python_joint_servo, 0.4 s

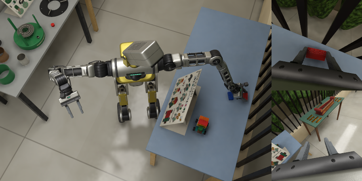R joints 136 95 -85 120 -75 81 12, 374 -356 490, 77 28 -57, 34 -94 0, 50. L joints 13 95 -81 70 10 -21 -36, 193 808 34, 21 71 -67, 96 -28 0, 62. Torso joints 388. Base. Camera 924 -5 1914, -42 0 -91, 9 100 -4
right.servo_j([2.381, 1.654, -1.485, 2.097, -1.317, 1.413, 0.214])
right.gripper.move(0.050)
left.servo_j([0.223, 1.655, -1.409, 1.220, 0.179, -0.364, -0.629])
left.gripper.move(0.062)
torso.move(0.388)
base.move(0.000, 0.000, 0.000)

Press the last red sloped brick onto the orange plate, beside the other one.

left.servo_j([0.261, 1.908, -1.409, 1.486, 0.115, -0.336, -0.637])
left.gripper.move(0.052)
